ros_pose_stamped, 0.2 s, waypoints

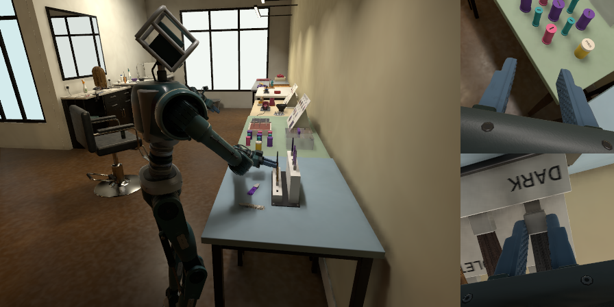R 543 -57 70, 81 -50 -29, 53 85 1, 21. L 413 462 268, 74 27 -62, 34 -94 0, 44. Base. Camera -149 -1133 619, 36 86 -36, 92 -39 -2
right_pose: {position: {x: 0.5431, y: -0.0569, z: 0.0697}, orientation: {x: 0.225, y: 0.772, z: -0.158, w: 0.574}}
right_gripper: {position: 0.0210}
left_pose: {position: {x: 0.4129, y: 0.4621, z: 0.2678}, orientation: {x: -0.886, y: -0.153, z: -0.431, w: 0.076}}
left_gripper: {position: 0.0440}
base: {forward: 0.0000, left: 0.0000, turn_left: 0.000}

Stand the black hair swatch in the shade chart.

right_pose: {position: {x: 0.5438, y: -0.0577, z: 0.0677}, orientation: {x: 0.224, y: 0.771, z: -0.157, w: 0.575}}
right_gripper: {position: 0.0099}
left_pose: {position: {x: 0.4131, y: 0.4618, z: 0.2678}, orientation: {x: -0.886, y: -0.153, z: -0.431, w: 0.076}}
